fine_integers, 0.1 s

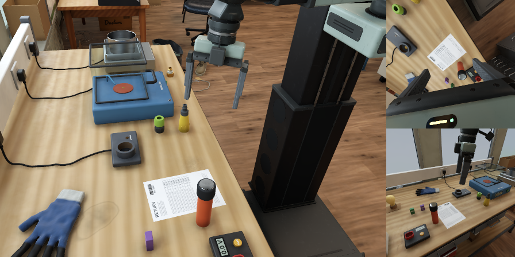R 188 -600 299, 8 -10 -99, 43 90 -5, 110. Camera 810 -823 698, -77 22 -60, 25 97 5
18780,-59954,29886,6709,29598,-1183,11000

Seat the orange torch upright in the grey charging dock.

23399,-60255,30157,10075,27916,-1648,11000
